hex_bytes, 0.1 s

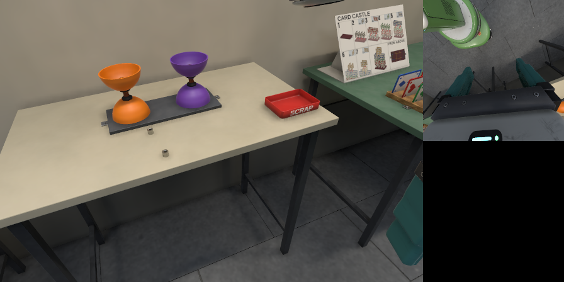R 198 195 114, 0 100 0, -100 0 1, 94. Base. Camera 461, -3 61 79, 100 5 0

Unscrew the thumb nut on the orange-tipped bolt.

8027FC7FF80080080000081C82581B
